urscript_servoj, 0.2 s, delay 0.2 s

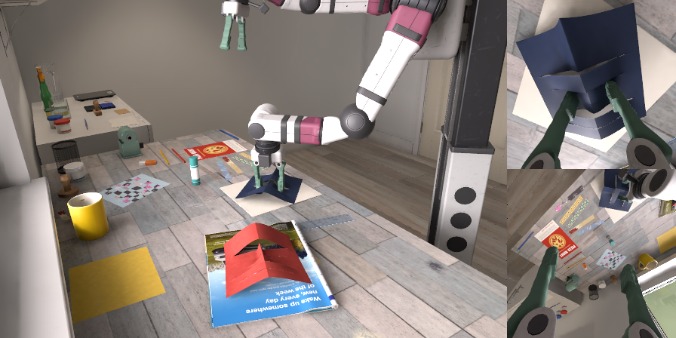R joints 89 2 34 -157 108 -146, 571 29 393, 11 13 -98, 13 98 15, 100. L joints 19 15 73 -159 92 -89, 428 207 19, 0 -10 -100, -100 1 0, 47. Torso joints 808. Camera 162 1209 513, 27 -88 -39, -96 -28 -5
servoj([1.5480, 0.0426, 0.5916, -2.7420, 1.8848, -2.5508]) # right
rq_move(0) # right
servoj([0.3236, 0.2676, 1.2808, -2.7743, 1.5977, -1.5580]) # left
rq_move(136) # left
set_torso([0.808])

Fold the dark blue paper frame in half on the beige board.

servoj([1.5621, 0.0427, 0.5584, -2.7412, 1.8674, -2.5571]) # right
servoj([0.3251, 0.2680, 1.2604, -2.7724, 1.5832, -1.5650]) # left
rq_move(162) # left
